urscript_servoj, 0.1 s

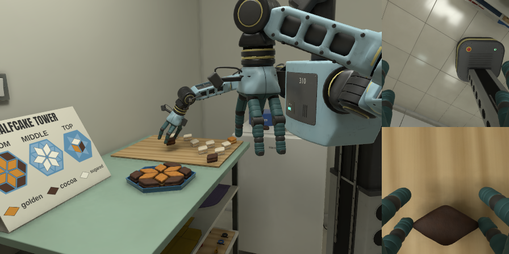R joints 100 87 -112 99 -114 59 -38, 502 -530 72, 41 -25 -87, -52 -86 0, 69, tips 19 -43 131, 19 42 131, -19 45 131, -19 -45 131. L joints 119 81 -90 119 -71 113 -48, 360 336 271, 0 0 -100, 0 -100 0, 112, tips 19 66 131, 19 -66 131, -19 -66 131, -19 66 131. Torso joints 727. Base. Camera 545 885 419, -11 -97 -21, -99 12 -4
servoj([1.7509, 1.5206, -1.9518, 1.7296, -1.9959, 1.0228, -0.6654]) # right
rq_move(98) # right
set_thumb([0.019, -0.043, 0.131]) # right
set_index([0.019, 0.042, 0.131]) # right
set_middle([-0.019, 0.045, 0.131]) # right
set_ring([-0.019, -0.045, 0.131]) # right
servoj([2.0800, 1.4060, -1.5694, 2.0699, -1.2390, 1.9664, -0.8390]) # left
rq_move(0) # left
set_thumb([0.019, 0.066, 0.131]) # left
set_index([0.019, -0.066, 0.131]) # left
set_middle([-0.019, -0.066, 0.131]) # left
set_ring([-0.019, 0.066, 0.131]) # left
set_torso([0.727])
set_base([0.000, 0.000, 0.0000])

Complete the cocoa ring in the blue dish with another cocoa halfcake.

servoj([1.7609, 1.5052, -1.9403, 1.7494, -2.0046, 1.0629, -0.6216]) # right
rq_move(96) # right
set_thumb([0.019, -0.044, 0.131]) # right
set_middle([-0.019, 0.040, 0.132]) # right
set_ring([-0.019, -0.040, 0.131]) # right
servoj([2.0799, 1.4069, -1.5694, 2.0702, -1.2392, 1.9663, -0.8397]) # left
set_base([0.000, 0.000, -0.0001])
